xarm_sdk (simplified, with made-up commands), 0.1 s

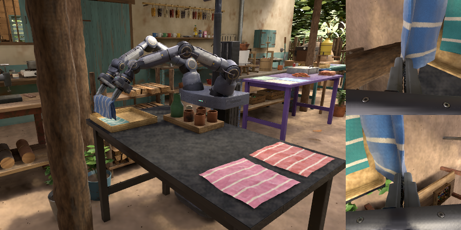R 763 -251 179, 64 0 -77, 77 0 64, 2. L 763 -46 179, 64 0 -77, -77 0 -64, 2. Base. Camera 1360 1258 480, -59 -76 -27, -79 62 -1
right.set_servo_cartesian([763.0, -251.2, 179.1, 140.0, 0.1, 89.9])
right.set_gripper_position(15)
left.set_servo_cartesian([763.4, -45.9, 179.3, -139.9, 0.2, -89.9])
left.set_gripper_position(15)
base.move(0.0, 0.0, 0.0)

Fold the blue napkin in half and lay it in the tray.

right.set_servo_cartesian([764.4, -253.8, 164.4, 140.0, 0.0, 89.9])
right.set_gripper_position(0)
left.set_servo_cartesian([765.2, -48.3, 164.3, -139.9, 0.2, -89.9])
left.set_gripper_position(0)
base.move(0.0, 0.2, 0.0)
